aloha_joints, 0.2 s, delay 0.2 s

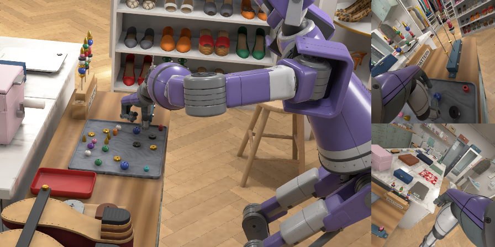R joints 151 57 -68 86 -96 104 -153, 517 -324 421, 0 0 -100, 100 0 0, 96, tips 15 -12 123, 21 106 124, 4 106 125, -13 107 122. L joints 126 41 -110 111 62 -39 39, 524 40 30, 2 -3 -100, -71 71 -3, 17, tips 17 -24 106, 17 -69 107, 6 -44 74, -10 -40 66. Torso joints 339. Base. Camera 343 1640 879, 2 -89 -46, -99 -7 9
[2.201, 0.715, -1.915, 1.933, 1.082, -0.685, 0.688, 0.18, 0.017, -0.024, 0.106, 0.017, -0.069, 0.107, 0.006, -0.044, 0.074, -0.010, -0.040, 0.066, 2.636, 1.002, -1.189, 1.506, -1.671, 1.819, -2.666, 1.00, 0.015, -0.012, 0.123, 0.021, 0.106, 0.124, 0.004, 0.106, 0.125, -0.013, 0.107, 0.122, 0.339, 0.000, 0.000, 0.000]

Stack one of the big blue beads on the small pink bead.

[2.188, 0.712, -1.916, 1.929, 1.065, -0.682, 0.695, 0.18, 0.017, -0.024, 0.107, 0.017, -0.070, 0.108, 0.006, -0.044, 0.074, -0.010, -0.040, 0.066, 2.635, 1.002, -1.189, 1.506, -1.671, 1.819, -2.666, 1.00, 0.015, -0.012, 0.123, 0.021, 0.106, 0.124, 0.004, 0.106, 0.125, -0.013, 0.107, 0.122, 0.339, 0.000, 0.000, 0.000]
